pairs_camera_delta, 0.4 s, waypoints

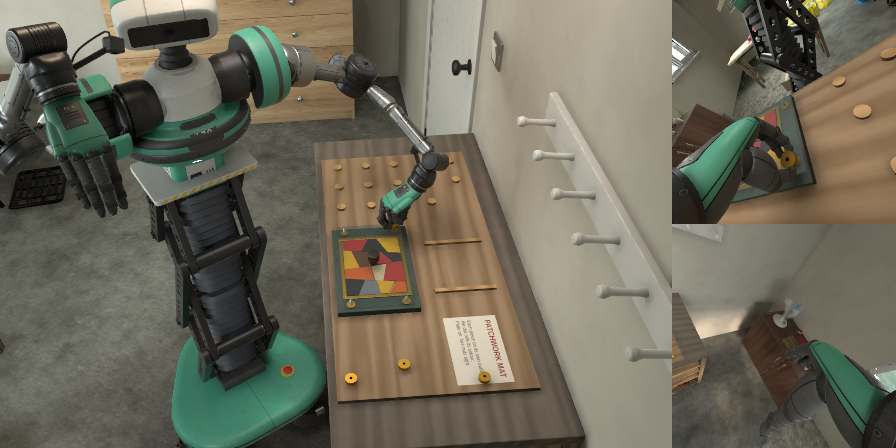R -351 -62 1041, 3 75 66, 54 54 -64, 96, tips 15 -12 123, 21 106 124, 4 106 125, -13 107 122, -28 104 102. L 162 -5 1896, 4 75 66, 96 -20 18, 19, tips 15 -29 124, 25 -63 126, 6 -62 125, -10 -43 56, -22 -42 51. Base. Camera 1319, -4 -75 -66

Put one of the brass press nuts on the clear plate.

R: position x=+0 y=+0 z=+0 | L: position x=-1 y=+0 z=+1 rotation rx=+1.9 ry=+39.7 rz=+35.4 grip=-15 thumb thumb_x=+2 thumb_y=-16 thumb_z=-5 index index_x=-2 index_y=+10 index_z=-3 middle middle_x=+0 middle_y=+4 middle_z=-1 ring ring_x=+0 ring_y=+0 ring_z=+0 little little_x=+1 little_y=+0 little_z=+0 | base forward=+0 left=+0 turn_left=+0.0
